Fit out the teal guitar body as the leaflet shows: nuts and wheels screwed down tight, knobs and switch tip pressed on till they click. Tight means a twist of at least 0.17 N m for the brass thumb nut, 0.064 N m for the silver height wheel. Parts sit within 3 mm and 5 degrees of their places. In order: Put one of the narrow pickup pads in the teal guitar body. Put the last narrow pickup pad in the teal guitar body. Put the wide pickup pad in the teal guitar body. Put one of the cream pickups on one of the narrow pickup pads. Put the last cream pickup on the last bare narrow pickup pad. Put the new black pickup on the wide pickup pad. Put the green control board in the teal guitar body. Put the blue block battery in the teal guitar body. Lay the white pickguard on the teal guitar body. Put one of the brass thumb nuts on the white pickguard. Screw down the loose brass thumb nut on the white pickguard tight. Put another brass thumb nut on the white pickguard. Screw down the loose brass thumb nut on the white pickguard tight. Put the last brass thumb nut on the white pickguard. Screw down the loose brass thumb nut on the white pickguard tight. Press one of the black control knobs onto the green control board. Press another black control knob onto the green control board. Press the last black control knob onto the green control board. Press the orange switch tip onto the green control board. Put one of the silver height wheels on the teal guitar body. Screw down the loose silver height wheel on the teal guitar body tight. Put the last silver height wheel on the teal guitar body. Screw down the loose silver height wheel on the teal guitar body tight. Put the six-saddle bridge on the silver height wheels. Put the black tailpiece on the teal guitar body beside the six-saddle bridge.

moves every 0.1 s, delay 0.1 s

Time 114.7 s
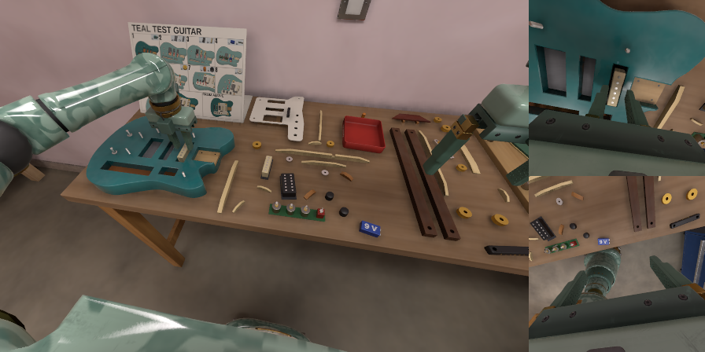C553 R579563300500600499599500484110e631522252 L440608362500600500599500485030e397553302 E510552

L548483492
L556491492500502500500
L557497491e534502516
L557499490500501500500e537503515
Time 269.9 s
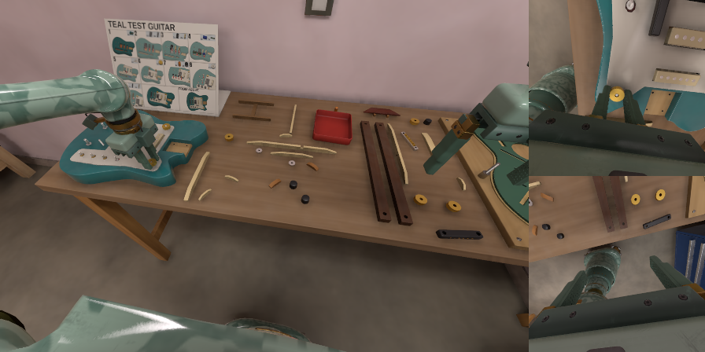C553 R579562300500600499599500484110e631522252 L419611347501600500527500596024e380537289 E510552

L501500499500559500500
L501500499500560500500
L500500499500561500500
L500500499500561500500e500502500
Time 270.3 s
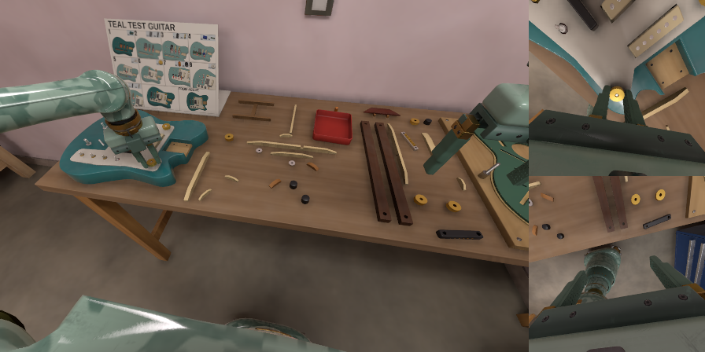C553 R579562300500600499599500484110e631522252 L420611347500600500593500538024e380539288 E510552

L500500499500560500500
L501500499500560500500
L501500499500560500500
L501500499500560500500
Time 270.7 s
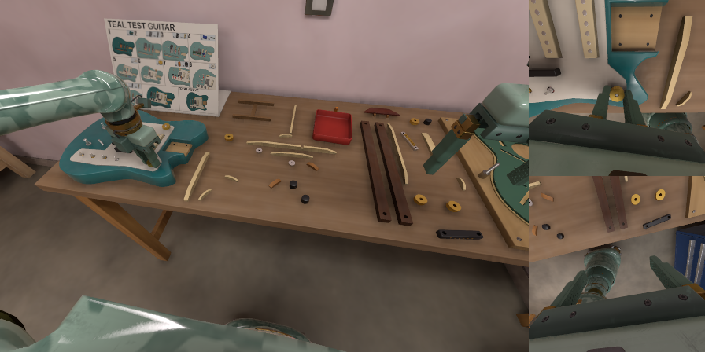C553 R579562300500600499599500484110e631522252 L419611347500600500592500461024e379540288 E510552

L500500499500561500500
L500500499500560500500
L500500499500560500500e500501500
L501500500500560500500
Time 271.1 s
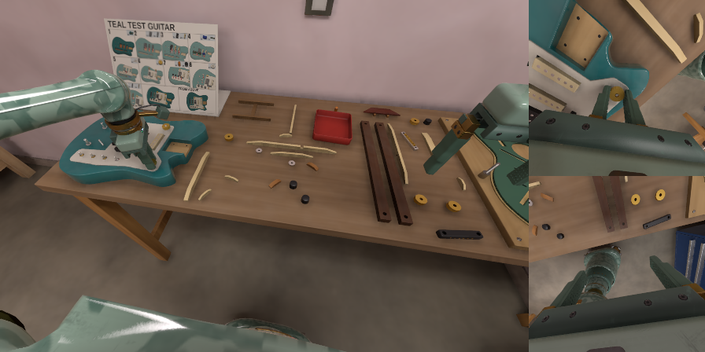C553 R579562300500600499599500484110e630522252 L419611347500600500517500402024e379543287 E510552

L501500500500560500500
L500500499501559500500
L500500499501560500500
L500500499500560500500
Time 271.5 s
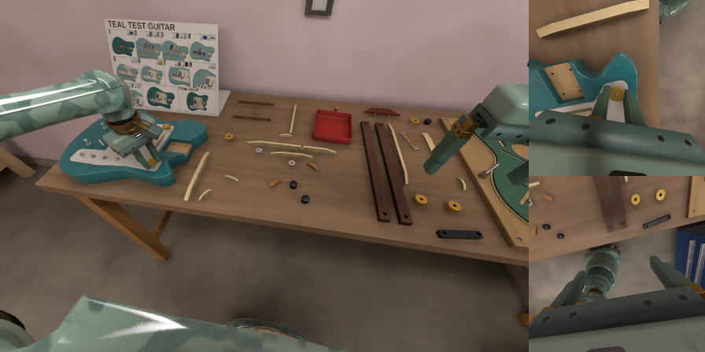C553 R579562300500600499599500484110e630522252 L419611347500600500434500424024e379544287 E510552

L501500500500560500500
L501500500500560500500e500501500
L500500500500560500500
L500500499500560500500
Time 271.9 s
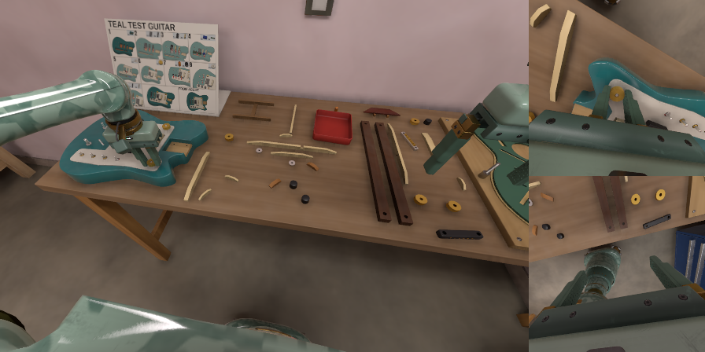C553 R579562300500600499599500484110e631522252 L420611347500600500400500504024e379545287 E510552

L500500499500559500500
L500500500500555500500
L501500500500535500500
L500500500500513500500
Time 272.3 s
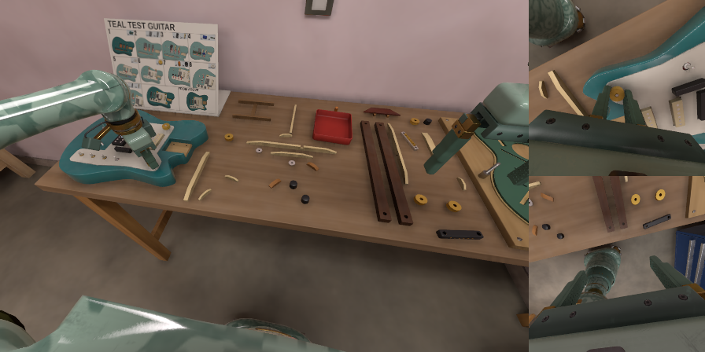C553 R579562300500600499599500484110e631522252 L419611347500600500430500571024e379547287 E510552

hold
hold
L500500500500500500514
L500500500500500500508
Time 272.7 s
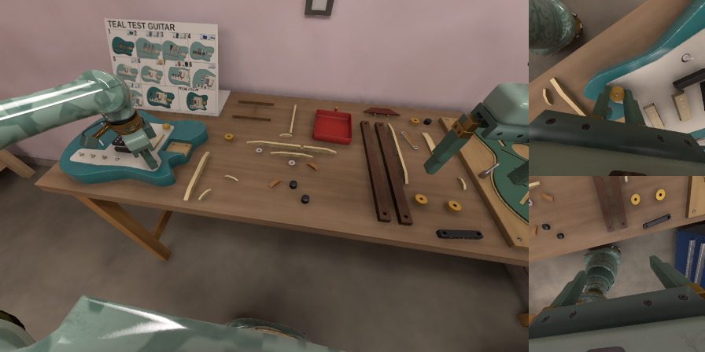C553 R579562300500600499599500484110e630522252 L419611347500600500439500579029e379547287 E510552

L500500499500496500500
L500500499500476500500
L500500499500455500500
L500499500500445500500
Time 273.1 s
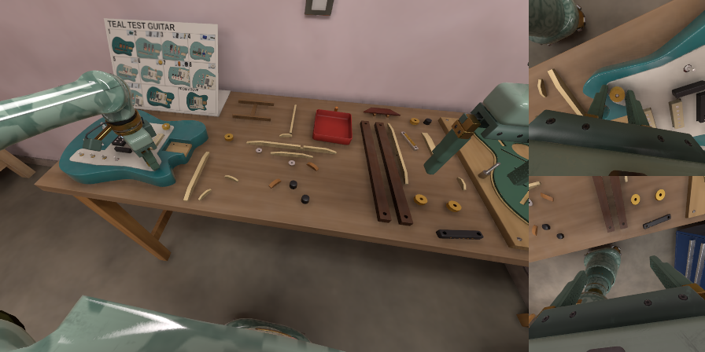C553 R579562300500600499599500484110e630522252 L419611347500600500422500562032e379547287 E510552

L500499500500443500500e500493501
L500500500500444500500
L500499500500443500500
L500500499500443500500
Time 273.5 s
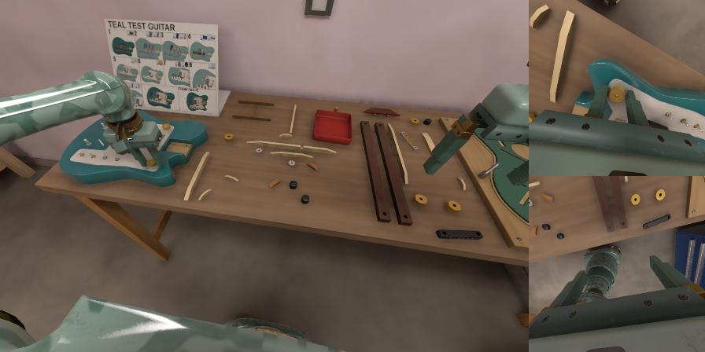C553 R579562300500600499599500484110e630522252 L419611347500600500400500494032e379545287 E510552

L500500499500443500500
L500500499500443500500
L500499500500443500500
L500499500500443500500e500493501
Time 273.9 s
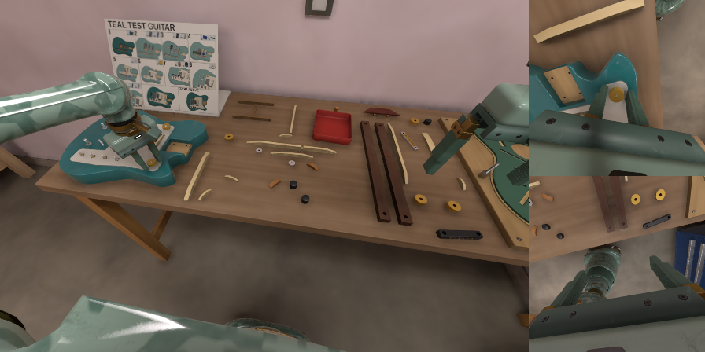C553 R579562300500600499599500484110e631522252 L419612347500600500438500421032e379545287 E510552

L500500499500444500500
L500499500500443500500
L500499500499443500500
L500499500499443500500
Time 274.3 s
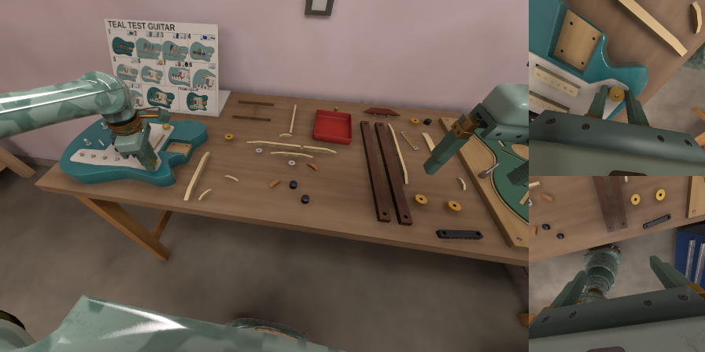C553 R579562300500600499599500484110e630522252 L419611347500600500529500404032e379542287 E510552

L500500499500444500500
L500500499500443500500
L500500499500443500500
L500499500500443500500e501493502
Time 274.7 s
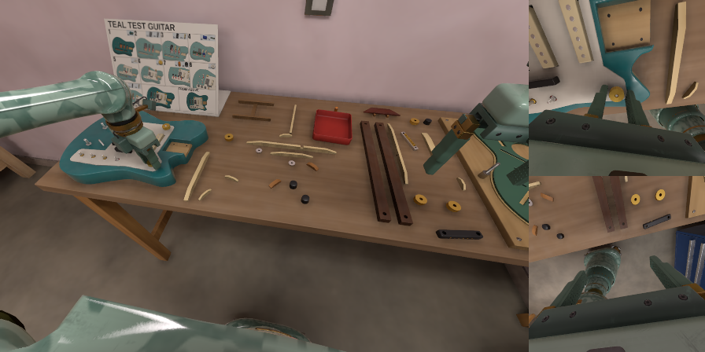C553 R579562300500600499599500484110e630522252 L419612347500600500591500458032e379541288 E510552

L500499500500443500500
L500499500500443500500
L500500499500443500500
L500499499500443500500
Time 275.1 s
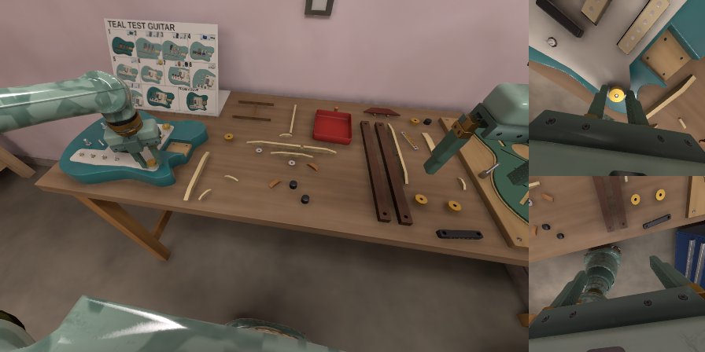C553 R579562300500600499599500484110e630522252 L419611347500600500595500530032e380539288 E510552

L500500499500443500500
L500499500500444500500
L500499500500447500500e501494501
L500500499500466500500
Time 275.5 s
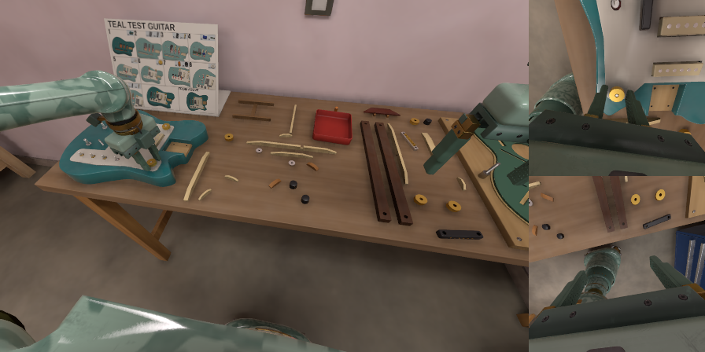C553 R579562300500600499599500484110e630522252 L419611347500600500541500591032e380538289 E510552

hold
hold
hold
L500499500500500500468
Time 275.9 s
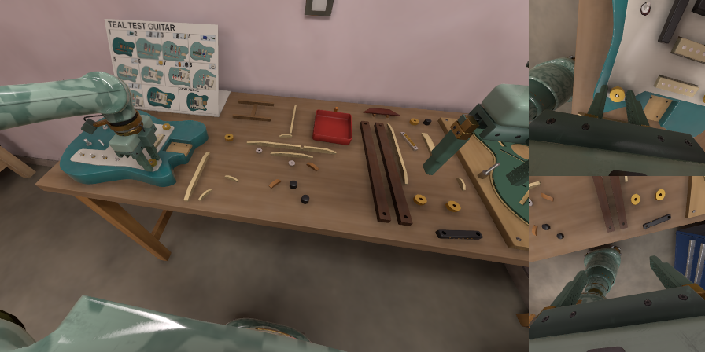C553 R579563300500600499599500484110e630522252 L419612347500600500512500599032e380537289 E510552

hold
hold
hold
L501499500501513500500
L500499500501535500500
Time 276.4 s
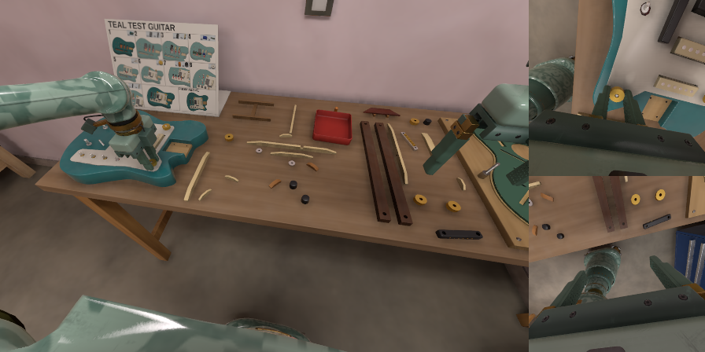C553 R579562300500600499599500484110e631522252 L419612347500600500512500599024e380537289 E510552

L500499500500551499500
L500499500500556499500
L500499500500557500500
L500499500501557500500
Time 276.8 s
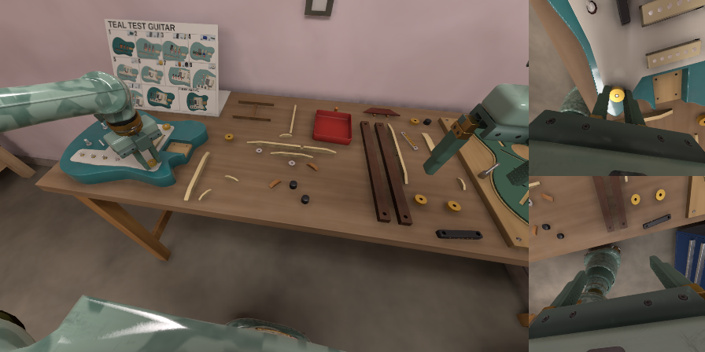C553 R579562300500600499599500484110e631522252 L419612347500600500562500578024e380539288 E510552

L501499500501557500500e499501499
L501499500500557500500
L501499500500557500500
L501499500500557500500
